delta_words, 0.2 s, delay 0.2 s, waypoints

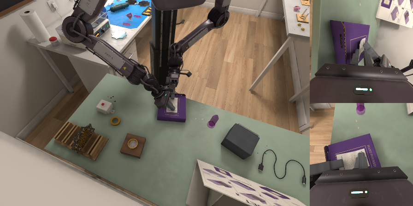R 92 702 452, 57 80 -18, -30 0 -95, 0. L 95 691 518, -9 46 -88, -4 -89 -46, 14. Base. Camera 757, -1 82 57, 100 1 0

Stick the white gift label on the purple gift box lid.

R down 2 tipleft 1 L right 1 away 14 tipaway 0 B500500500
